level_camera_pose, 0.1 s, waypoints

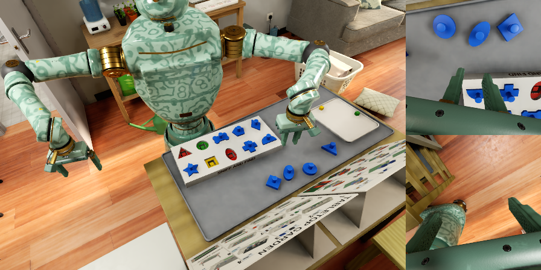R -495 668 489, 0 100 0, -98 0 -18, 110. L 248 659 558, -1 100 1, -99 -1 -12, 30. Base. Camera 789, -7 73 68, 100 9 0
R376667372500600500402500482110 L562665390499600501401499488030 B500500500

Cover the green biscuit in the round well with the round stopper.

R376667372500600500401500483110 L573667384499600501400499491030
